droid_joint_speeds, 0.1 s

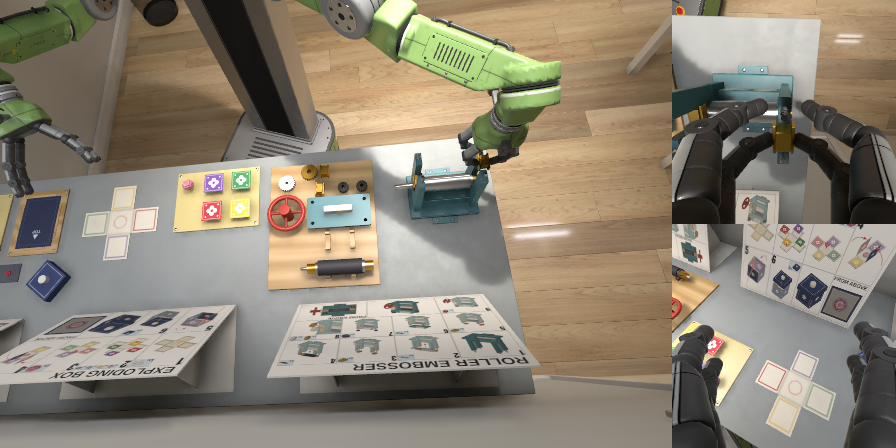R joints -2 -30 75 74 62 -94 77, 567 -45 265, 55 56 -62, 74 -67 5, 126, tips 18 -74 147, 18 74 147, -18 74 147, -18 -74 147. L joints 72 57 19 18 132 122 -3, 248 773 171, -12 -6 -99, -36 93 -1, 30, tips 19 23 146, 18 -23 147, -18 -17 146, -18 16 146. Torso joints 754. Base. Camera 711 693 918, -29 -21 -94, -31 94 -12

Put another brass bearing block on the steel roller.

[0.00, 0.00, -0.01, 0.00, 0.00, 0.01, -0.01, 0.00, 0.000, 0.000, 0.000, 0.000, 0.000, 0.000, 0.000, 0.000, 0.000, 0.000, 0.000, 0.000, 0.14, -0.67, 0.56, 0.44, 0.30, 0.06, -0.11, 0.76, 0.000, 0.000, 0.000, 0.000, 0.000, 0.000, 0.000, 0.000, 0.000, 0.000, 0.000, 0.000, 0.004, 0.000, 0.000, 0.00]
